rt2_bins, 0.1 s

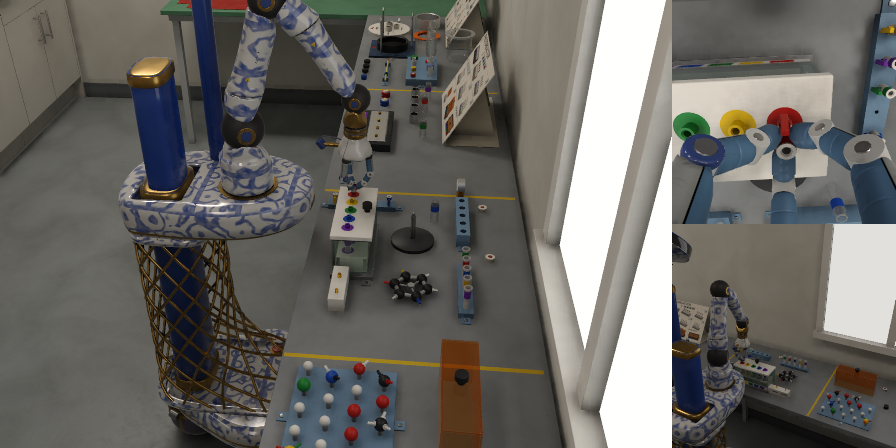R 340 45 168, -2 2 -100, 53 85 1, 7, tips 0 -10 146, 11 6 146, -10 6 145. Base. Camera 520 -1664 1173, -11 83 -55, 99 12 -1

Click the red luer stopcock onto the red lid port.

0 128 128 126 128 128 128 255 128 128 128 128 128 128 128 128 128 128 128 128
